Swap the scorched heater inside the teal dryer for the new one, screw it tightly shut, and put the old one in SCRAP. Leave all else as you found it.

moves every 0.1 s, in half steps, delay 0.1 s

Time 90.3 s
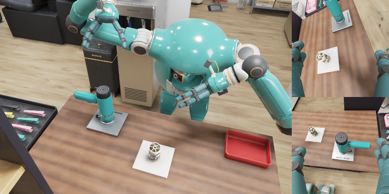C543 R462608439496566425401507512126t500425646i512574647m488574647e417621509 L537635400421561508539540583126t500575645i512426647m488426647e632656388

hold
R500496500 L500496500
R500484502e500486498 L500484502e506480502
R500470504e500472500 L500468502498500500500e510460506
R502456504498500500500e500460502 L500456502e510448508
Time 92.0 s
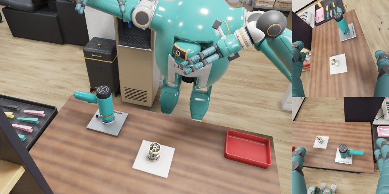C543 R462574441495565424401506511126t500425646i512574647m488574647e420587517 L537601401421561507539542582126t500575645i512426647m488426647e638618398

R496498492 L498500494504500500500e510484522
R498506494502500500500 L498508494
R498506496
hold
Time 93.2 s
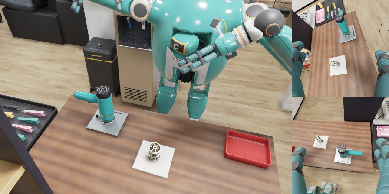C543 R458574439497567425401507510126t500425646i512574647m488574647e415581521 L534601402421560506537540584126t500575645i512426647m488426647e637614406

B496475515
B496472517
B495469518
B495466519
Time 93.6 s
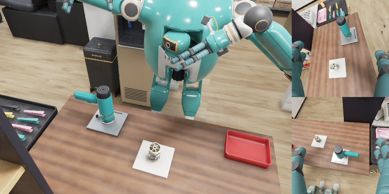C543 R450574439501567425400507505126t500425646i512574647m488574647e403581518 L528601406420560502533540585126t500575645i512426647m488426647e630614415

B495465521
B495464522
L500500500 B495463522
B494462522
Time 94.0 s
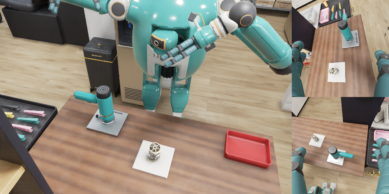C543 R441574438505567426400507499126t500425646i512574647m488574647e392581515 L520601409420560497528540587126t500575645i512426647m488426647e624614423

B494463522
B495464522
B495465521
B495467520
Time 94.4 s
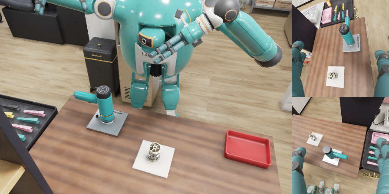C543 R429574437511566426401507491126t500425646i512574647m488574647e372581509 L511601414421561491521540589126t500575645i512426647m488426647e611614437

B495469518
B496472516
B497475515
B497479513
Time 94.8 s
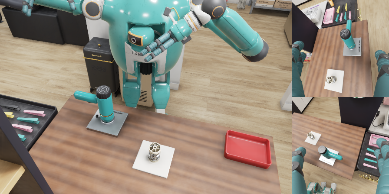C543 R421574435514566427401507487126t500425646i512574647m488574647e363581505 L504601416421561488517541590126t500575645i512426647m488426647e604614443

B497483511
B498487508
B498491505
B499495503
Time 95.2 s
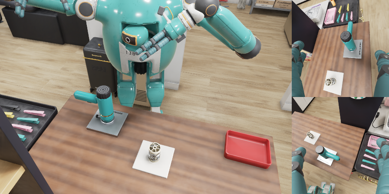C543 R417574434517566427402507484126t500425646i512574647m488574647e355581502 L500601417422561485514541590126t500575645i512426647m488426647e599614448

hold
hold
hold
hold
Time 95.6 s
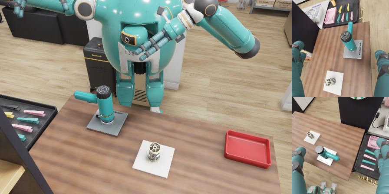C543 R416574434517566427402507483126t500425646i512574647m488574647e354581501 L500601417422561485514540590126t500575645i512426647m488426647e598614448

hold
R502518496500492500500t500504500i500496500m500496500 L486508498498502492500t500496500i500504500m500504500
R506542490498482500500t500512500i500488500m500488500 L472518496498506480500t500488500i500512500m500512500
R510572482498466500500 L446532494496512466500t500488500i500512500m500512500
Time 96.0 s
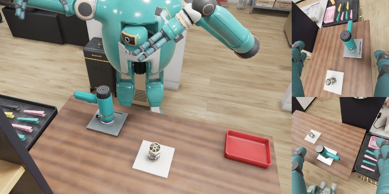C543 R417578433521566428403506477122t500430646i512569647m488569647e353586500 L497603417426566486519540590122t500570646i512431647m488431647e595612446

R514596476498454502500t500510499i500489499m500489499 L424544491494516452500t500490500i500511500m500511500
R514610472498448502500t500507499i500490499m500490499 L412552489494520444500t500493500i500511500m500511500
R516610472496446500500t500506500i500490500m500490500 L412552489496522442500t500494500i500511500m500511500
R518612472496446502500t500506500i500495500m500495500 L412554491500522442500t500494500i500510500m500510500
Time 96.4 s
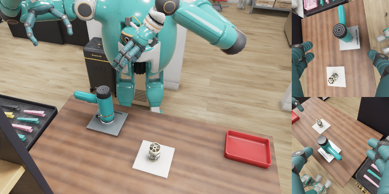C543 R421598428543565438415505447099t500440645i512556646m488556646e352605499 L482613415451587492542532585099t500560646i512444647m488444647e578602436

R518612472496446502500t500506500i500496500m500496500 L412554489500524442500t500494500i500504500m500504500
R518610470496446502500t500500501i500496500m500496500 L420550491502522450500t500493500i500504500m500504500
R518610470496446502500t500512501i500486500m500486500 L432542493504518458500t500501500e370456513
R516600474496452502500t500503500i500499500m500499500 L454528494502512472500t500489500i500513499m500513499e408466517
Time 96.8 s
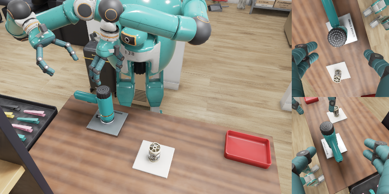C543 R426623422564564458444502417089t500445646i512551646m488551646e355626498 L465625414489599499565508575085t500552646i512451647m488451647e544590432

R516586478498458502500t500513499i500492500m500492500 L474516494502508486500t500497500i500501500m500501500
R512562484498470502500t500497499i500506500m500506500 L490506498500504494500t500493500i500504500m500504500
R506538488498482502500i500505500m500505500 L498504500t500501499i500495500m500495500
R502516496
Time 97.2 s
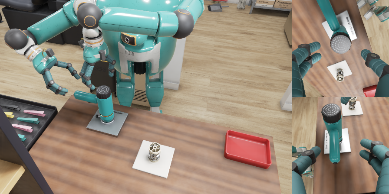C543 R429640418573564476469501405077t500452646i512546647m488546647e360636493 L460628413501600500569500572074t500547646i512456647m488456647e529586436

R500506500
R500500500 Lt500501500i500498500m500498500
R500500500500500500500
hold
L502502500t500495500i500504500m500504500
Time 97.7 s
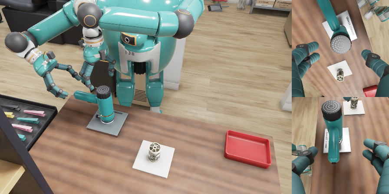C543 R429641418573564478471500404085t500448645i512551647m488551647e361637492 L460628413500600500569500572079t500549645i512452647m488452647e529586435

R500498500 L504516498t500494500i500505500m500505500
L504534496502500500500i500505500m500505500
L504544496i500505500m500505500
L504546498t500496500i500505500m500505500
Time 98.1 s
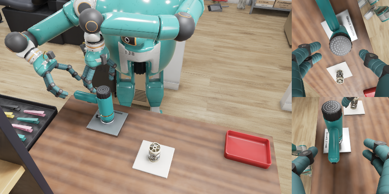C543 R429641418573564478471500404085t500448645i512551647m488551647e361637492 L461634413500600501569499572069t500544645i512457647m488457647e531589435

L502540500t500496500i500505500m500505500
R500500500 L500530502t500495500i500505500m500505500
L500516502t500495500i500505500m500505500
Lt500495500i500505500m500505500
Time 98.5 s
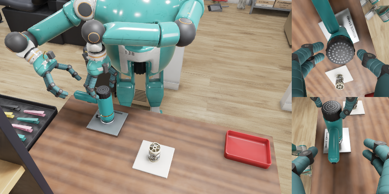C543 R429641418573564478471500404085t500448645i512551647m488551647e361637492 L461641413500600501569499572058t500539645i512463647m488463647e532593434

Lt500495500i500505500m500505500
Lt500495500i500505500m500505500
Lt500495500i500505500m500505500
Lt500500499i500505500m500505500
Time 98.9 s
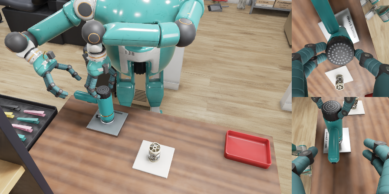C543 R429641418573564478471500404085t500448645i512551647m488551647e361637492 L461641413500600500569500572049t500535645i512469647m488469647e532593434

Lt500496499i500503499m500503499
Lt500486497i500509498m500509498
L500500500t500477494i500516496m500515496
Lt500474492i500518495m500518495
Li500519495m500519495
hold
L500500498500498502500
L500500498500486500500
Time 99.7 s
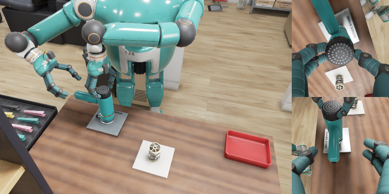C543 R429641418573564478471500404085t500448645i512551647m488551647e361637492 L461641413500600501569500572045t500532645i512470646m488470646e532593434

L500500498500470500500
L500500498500438500500
L500500498500408500500
L500500498500394498500
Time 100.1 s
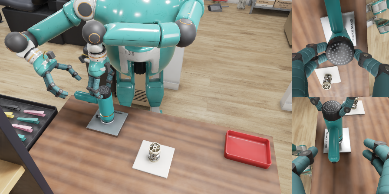C543 R429641418573564478471500404085t500448645i512551647m488551647e361637492 L461641413499600501531500595045t500532645i512470646m488470646e532593434

L500500498500392498500
L500500498500390498500
L500498498500390498500
L500498498500392498500
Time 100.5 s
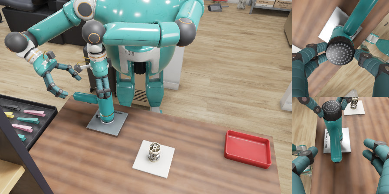C543 R429641418573564478471500404085t500448645i512551647m488551647e361637492 L461641413500600501452499588045t500532645i512470646m488470646e532593434

L502500498500392500500
L502500498500390500500e502504500
L502498498500390498500
L502498498500390498500
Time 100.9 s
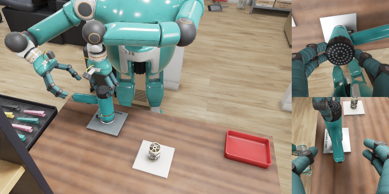C543 R429641418573564478471500404085t500448645i512551647m488551647e361637492 L461641413499600501407499536045t500532645i512470646m488470646e532593434

L502500498500392498500
L502498498500392498500
L502498498500392498500
L502498498500392498500
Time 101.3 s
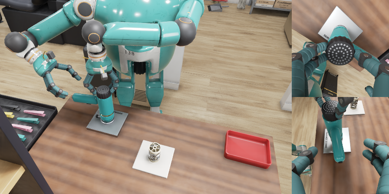C543 R429641418573564478471500404085t500448645i512551647m488551647e361637492 L461641413500600500410500456045t500532645i512470646m488470646e532592434

L502498498500392498500e500504500
L502498498502392498500
L502498500502394498500
L502498500500392498500
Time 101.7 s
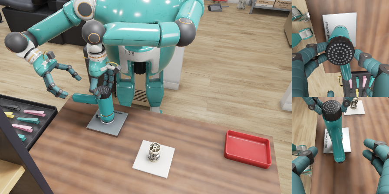C543 R429641418573564478471500404085t500448645i512551647m488551647e361637492 L461641413500600500480500402045t500532645i512470646m488470646e532593434

L502498500500392498500
L502498500500392498500
L502498500502392500500
L502498500502392500500
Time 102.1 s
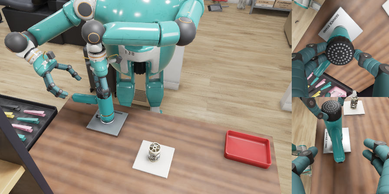C543 R429641418573564478471500404085t500448645i512551647m488551647e361637492 L461641413500600500558500418045t500532645i512470646m488470646e532592434

L500498500500392498500
L500498500500392498500
L500498500500400500500e502506500
L500498500500438500500
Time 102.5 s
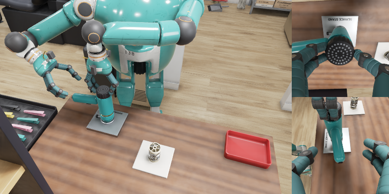C543 R429641418573564478471500404085t500448645i512551647m488551647e361637492 L461641413500600500597500475045t500532645i512470647m488469646e532591434

L500498500500478500500
hold
hold
hold
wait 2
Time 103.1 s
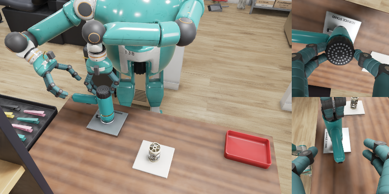C543 R429641418573564478471500404085t500448645i512551647m488551647e361637492 L461641413500600500600500493045t500532645i512470647m488469647e532592434

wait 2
Lt500488497i500510498m500510498
Lt500499500i500501500m500501500
L500496500500502500500t500501500i500499500m500499500
L500498500500510500500t500502500i500497500m500497500
L500498500500546500500t500503500i500496500m500496500
L500500500500584502500t500505500i500495500m500495500
L500500500502600502500t500504500
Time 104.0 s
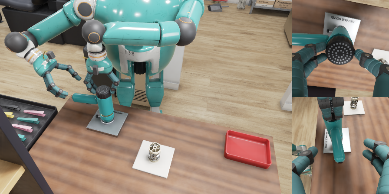C543 R429641418573564478471500404085t500448645i512551647m488551647e361637492 L461640413500600500595500469052t500535645i512466647m488466647e532592434

L500500500500604500500
L500500500500606500500
L500502500500604500500
L500500500500604502500
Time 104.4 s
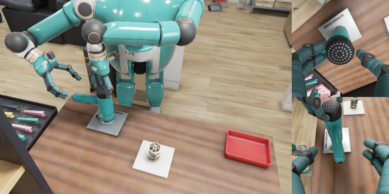C543 R429641418573564478471500404085t500448645i512551647m488551647e361637492 L461640413500600501545501411058t500539645i512463647m488463647e532592434

L500500500500604502500
L500500500500606502500
L500500500500604502500
L500500500500604502500
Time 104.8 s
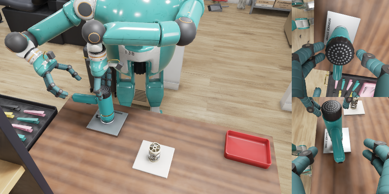C543 R429641418573564478471500404085t500448645i512551647m488551647e361637492 L461640413500600501468501405059t500539645i512463647m488463647e532592434

L500500500500604500500
L500500500498606500500
L500500500500606502500
L500500500500604502500
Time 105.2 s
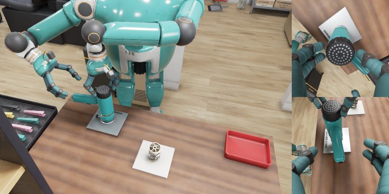C543 R429641418573564478471500404085t500448645i512551647m488551647e361637492 L461640413500600500415500448059t500539645i512463647m488463647e532592434

L500500500500604502500
L500500500500604502500
L500500500500604502500
L500500500500606500500
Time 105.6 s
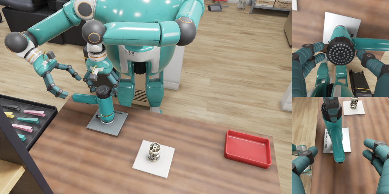C543 R429641418573564478471500404085t500448645i512551647m488551647e361637492 L461640413500600501406499533059t500539645i512463647m488463647e532592434

L500498500500604500500
L500498500500606502500
L500500500500604502500
L500502500500604502500
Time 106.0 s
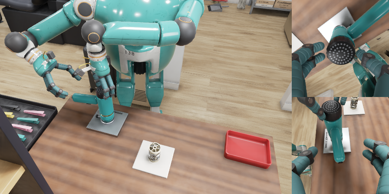C543 R429641418573564478471500404085t500448645i512551647m488551647e361637492 L461640413500600501449499586059t500539645i512463647m488463647e532592434

L500500500500604502500
L500500500500606502500
L500500500500598502500
L500500500500562500500
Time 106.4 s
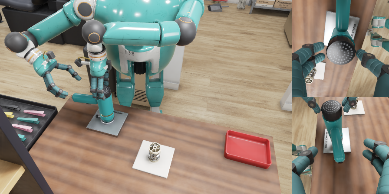C543 R429641418573564478471500404085t500448645i512551647m488551647e361637492 L461640413500600501525499597059t500539645i512463647m488463647e532592434

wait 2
L500500500500500500500
hold
Lt500496500i500504500m500504500
Lt500495500i500505500m500505500e500508498
